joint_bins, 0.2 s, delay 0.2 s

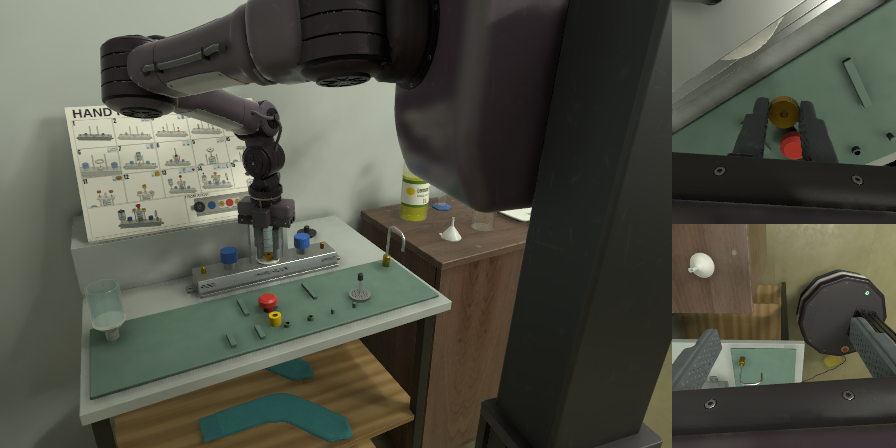R joints 152 58 -147 115 -78 26 -151, 420 -332 363, -1 0 -100, -96 -26 1, 110. L joints 74 49 -97 92 -70 -12 104, 469 251 98, 1 0 -100, -47 -88 -1, 25. Torso joints 841. Camera -404 382 531, 88 -28 -39, -31 -95 1

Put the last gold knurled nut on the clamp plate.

128 128 128 128 128 128 128 255 141 129 126 127 122 137 154 44 128
